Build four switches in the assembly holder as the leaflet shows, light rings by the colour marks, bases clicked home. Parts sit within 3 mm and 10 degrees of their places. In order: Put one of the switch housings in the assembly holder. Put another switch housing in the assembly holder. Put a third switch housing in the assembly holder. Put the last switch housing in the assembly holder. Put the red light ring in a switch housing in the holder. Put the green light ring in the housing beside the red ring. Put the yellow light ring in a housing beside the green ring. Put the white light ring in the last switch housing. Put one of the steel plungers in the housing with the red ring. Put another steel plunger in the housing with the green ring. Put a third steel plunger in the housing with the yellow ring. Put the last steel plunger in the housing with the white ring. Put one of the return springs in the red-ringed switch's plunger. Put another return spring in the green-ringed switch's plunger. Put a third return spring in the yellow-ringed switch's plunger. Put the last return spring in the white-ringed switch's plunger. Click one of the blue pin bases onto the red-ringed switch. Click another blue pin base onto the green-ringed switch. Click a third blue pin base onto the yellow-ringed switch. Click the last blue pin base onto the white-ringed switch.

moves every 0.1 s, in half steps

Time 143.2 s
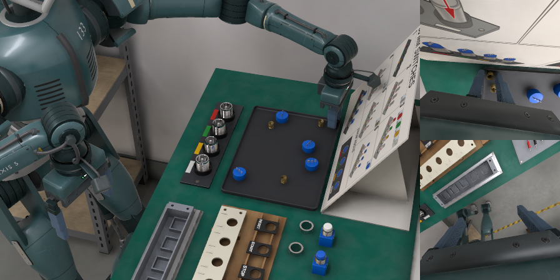C544 R437745457500600500445500416110e369710429 L566798576501600500457501410025e506739621

hold
hold
hold
L500498500
L500486500
L500468500
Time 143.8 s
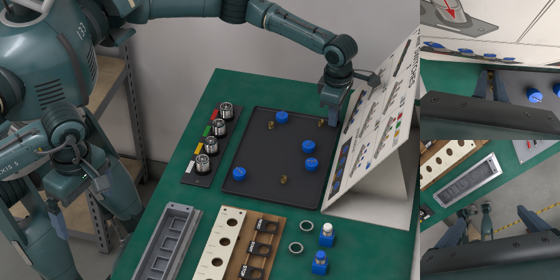C544 R437745457500600500445500416110e370710429 L566798576501600500457501410013e506739622

L490450502
L475442502
L449456506
L428476509
L412492513
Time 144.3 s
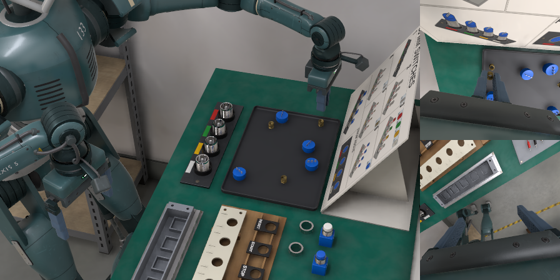C544 R437745457500600500445500416110e370710429 L556786578501600500457501410013e503735631

L402500513499500502500
L399502513
L399502513e466484555
L397502512e464480554
L397502512
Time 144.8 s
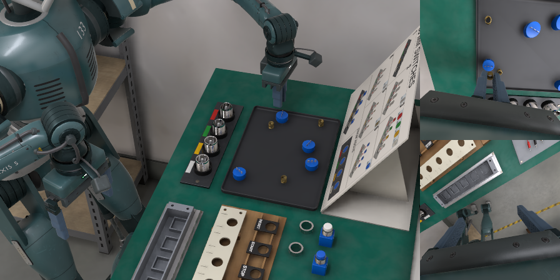C544 R437745457500600500445500416110e369710429 L530786581502600500457501410013e493732648

L396502513
L399502513
L407500512
L419502511
L441506507
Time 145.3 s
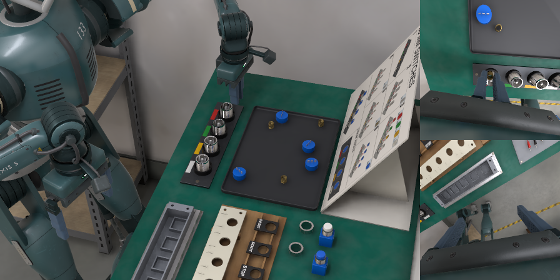C544 R437745457500600500445500416110e369710429 L504786585502600500457501410013e485728658

L465510504
L483508501
hold
hold
hold
L500504500
